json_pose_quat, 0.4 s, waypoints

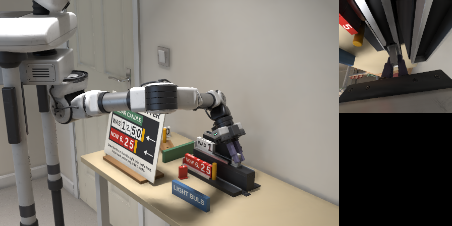R 813 34 100, 36 -46 -81, 78 63 0, 13. Base. Camera 617 -1460 753, -3 95 -31, 100 3 0
{"arm": {"position": [0.813, 0.034, 0.100], "rotation": [0.276, 0.411, 0.858, -0.135], "gripper": 0.013}, "base": [0.000, 0.000, 0.000]}

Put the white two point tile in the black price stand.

{"arm": {"position": [0.786, 0.067, 0.097], "gripper": 0.000}}
